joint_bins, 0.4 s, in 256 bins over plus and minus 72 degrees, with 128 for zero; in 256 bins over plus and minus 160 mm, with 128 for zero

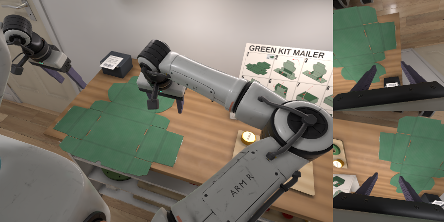R joints 108 39 -96 110 -94 84 -108, 496 -147 155, 34 -1 -94, 1 100 0, 77. L joints 115 54 -105 112 -91 79 -124, 502 242 154, 34 0 -94, 2 100 1, 90. Torso joints 289. Base. Camera 57 -288 647, 63 21 -75, 31 -95 0

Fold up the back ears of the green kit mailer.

128 128 128 128 128 128 128 15 128 128 128 128 128 128 128 40 128 128 128 128
